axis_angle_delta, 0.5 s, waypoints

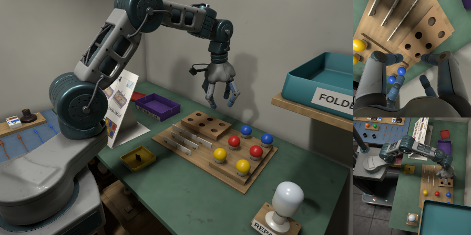R 702 -33 173, 15 -8 -99, 99 2 14, 66, tips 0 -43 157, 42 0 158, 0 42 158, -43 0 157. Base. Camera 40 -422 533, 63 59 -51, 70 -72 3

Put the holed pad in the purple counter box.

position: 1.4 2.3 -5.6; rotation: 0.01 0.21 0.98 33.3; gripper: 6.6; thumb: 0.0 0.1 0.0; index: 0.0 0.0 0.0; middle: 0.0 0.0 0.0; ring: 0.1 0.0 0.0
base: 0.0 0.0 0.0
